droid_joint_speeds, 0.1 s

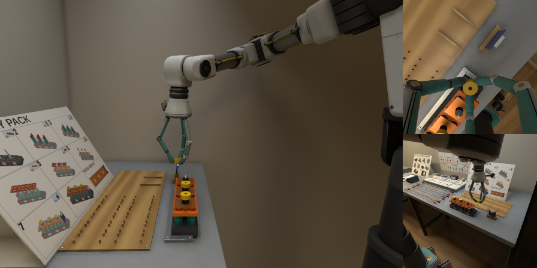R joints 62 78 -84 123 73 -76 -141, 426 -392 113, 0 0 -100, -99 -14 0, 19, tips 0 -15 198, 13 8 199, -15 9 199. Torso joints 514. Base. Camera 404 304 351, -8 -98 -21, -100 7 5

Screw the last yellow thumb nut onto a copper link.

[-0.04, -0.17, -0.08, 0.36, -0.14, -0.13, -0.79, 0.98, 0.000, 0.000, 0.000, 0.000, 0.000, 0.000, 0.000, 0.000, 0.000, 0.000, 0.000, 0.000, 0.00]
